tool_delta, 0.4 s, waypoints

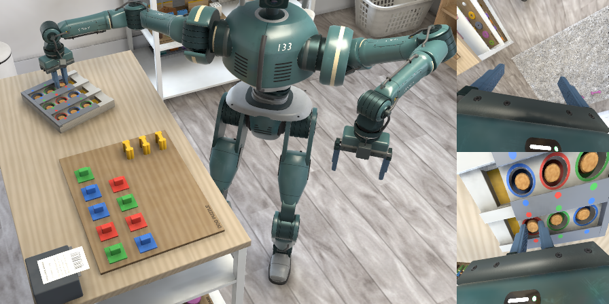R -581 1203 1675, 0 100 0, -71 0 -70, 23. L 358 1006 1041, 0 100 0, 97 0 -26, 110. Base. Camera 2092, 1 67 74, 100 -2 0

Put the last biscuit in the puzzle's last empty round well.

R500500500500500499515 B500500500
